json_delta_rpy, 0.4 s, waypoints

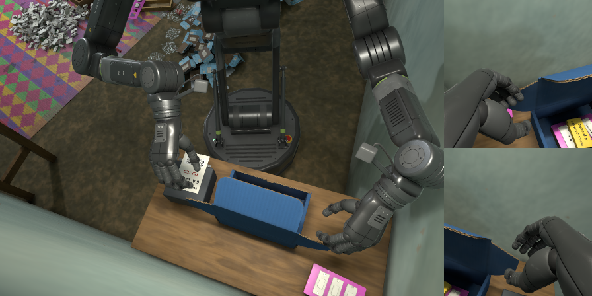R 546 -100 240, 37 34 -86, 91 -31 27, 33, tips 15 22 124, 21 71 126, 4 71 125, -13 71 121, -28 73 109. L 641 190 200, -12 -51 -85, -96 28 -2, 32, tips 15 -23 124, 21 -71 125, 4 -71 125, -12 -71 122, -28 -73 109. Base. Camera 763 60 865, -41 -13 -90, -4 99 -13

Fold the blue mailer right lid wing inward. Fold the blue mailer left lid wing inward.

{"right": {"position": {"x": 34.9, "y": -15.3, "z": -24.2}, "rotation": {"roll": 11.1, "pitch": 9.6, "yaw": 3.6}, "thumb": {"thumb_x": 0.1, "thumb_y": 0.1, "thumb_z": 0.0}, "index": {"index_x": 0.0, "index_y": 0.6, "index_z": 0.1}, "middle": {"middle_x": 0.8, "middle_y": 0.2, "middle_z": 0.0}, "ring": {"ring_x": 0.0, "ring_y": -0.2, "ring_z": 0.0}, "little": {"little_x": 0.0, "little_y": 0.2, "little_z": 0.0}}, "left": {"position": {"x": 39.5, "y": 3.8, "z": 16.2}, "rotation": {"roll": -2.8, "pitch": -0.8, "yaw": -2.1}, "thumb": {"thumb_x": -0.2, "thumb_y": 0.6, "thumb_z": 0.0}, "index": {"index_x": 0.0, "index_y": -0.1, "index_z": 0.0}, "middle": {"middle_x": 0.0, "middle_y": -0.1, "middle_z": 0.0}, "ring": {"ring_x": 0.0, "ring_y": 0.1, "ring_z": 0.0}, "little": {"little_x": 0.1, "little_y": 0.2, "little_z": 0.0}}, "base": {"forward": -0.1, "left": -0.1, "turn_left": 0.0}}
